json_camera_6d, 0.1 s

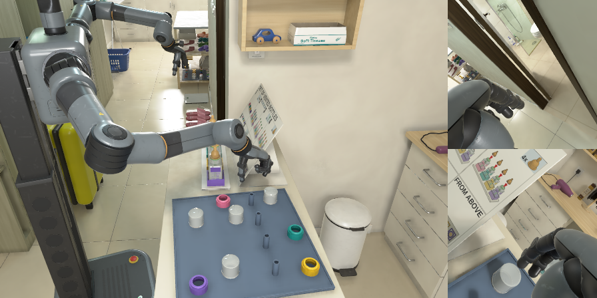R 96 84 1129, -1 86 51, 87 -25 43, 65, tips 16 6 124, 27 87 124, 6 88 125, -13 40 67. L -215 -390 1664, 0 86 51, -35 48 -81, 96, tips 17 13 122, 29 -106 123, 6 -107 125, -18 -107 121. Camera 1627, 0 -86 -51
{"right": {"position": [0.096, 0.084, 1.129], "rotation": [-0.497, -0.448, 0.744, 0.868, -0.250, 0.429], "gripper": 0.065, "thumb": [0.016, 0.006, 0.124], "index": [0.027, 0.087, 0.124], "middle": [0.006, 0.088, 0.125], "ring": [-0.013, 0.040, 0.067]}, "left": {"position": [-0.215, -0.390, 1.664], "rotation": [0.938, 0.173, -0.300, -0.346, 0.478, -0.807], "gripper": 0.096, "thumb": [0.017, 0.013, 0.122], "index": [0.029, -0.106, 0.123], "middle": [0.006, -0.107, 0.125], "ring": [-0.018, -0.107, 0.121]}}

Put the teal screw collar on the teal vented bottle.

{"right": {"position": [0.128, 0.116, 1.107], "rotation": [-0.434, -0.465, 0.772, 0.901, -0.219, 0.375], "gripper": 0.065, "thumb": [0.016, 0.006, 0.124], "index": [0.028, 0.087, 0.124], "middle": [0.006, 0.088, 0.125], "ring": [-0.013, 0.040, 0.066]}, "left": {"position": [-0.215, -0.389, 1.664], "rotation": [0.938, 0.173, -0.300, -0.346, 0.478, -0.808], "gripper": 0.096, "thumb": [0.017, 0.013, 0.122], "index": [0.029, -0.106, 0.123], "middle": [0.006, -0.107, 0.125], "ring": [-0.018, -0.107, 0.121]}}
